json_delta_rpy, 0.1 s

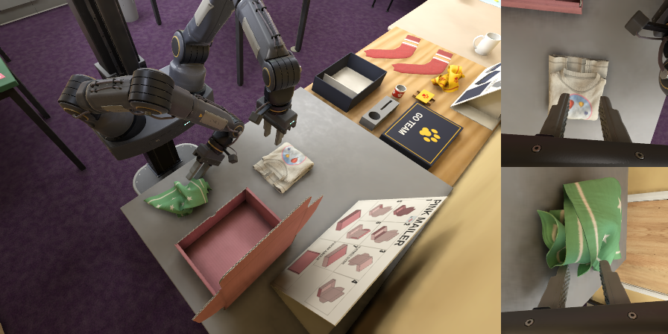R 390 -70 36, 1 -82 -57, 0 -57 82, 35. L 547 142 222, 0 0 -100, -100 0 0, 35. Base. Camera 867 -265 832, -39 39 -83, 68 73 2

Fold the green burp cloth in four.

{"right": {"position": {"x": 0.0, "y": -1.3, "z": -0.7}}}
